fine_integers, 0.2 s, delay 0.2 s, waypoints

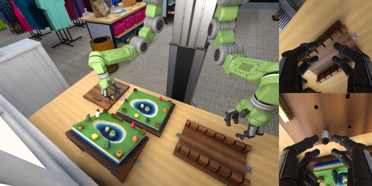R 534 -256 48, 4 17 -98, -97 25 0, 27, tips 19 -22 146, 18 21 146, -18 21 147, -18 -22 147. L 475 390 131, 0 -1 -100, 67 74 0, 34, tips 18 25 147, 18 -25 147, -18 -24 146, -18 24 146. Base. Camera 873 235 622, -55 -44 -71, -54 83 -10
53449,-25594,4832,-18356,23758,1643,2677,1860,-2175,14626,1842,2103,14624,-1842,2117,14676,-1842,-2173,14670,47478,38981,13081,11289,29305,-90,3352,1809,2462,14655,1842,-2490,14661,-1842,-2418,14622,-1842,2424,14647,0,0,0

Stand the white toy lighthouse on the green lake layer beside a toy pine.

53456,-25591,4063,-18354,23744,1613,2049,1860,-1775,14626,1842,1703,14624,-1842,1617,14676,-1842,-1673,14670,47471,39036,13061,11466,29267,-137,3319,1855,2488,14649,1842,-2412,14671,-1842,-2384,14624,-1842,2434,14642,-12,-43,-1
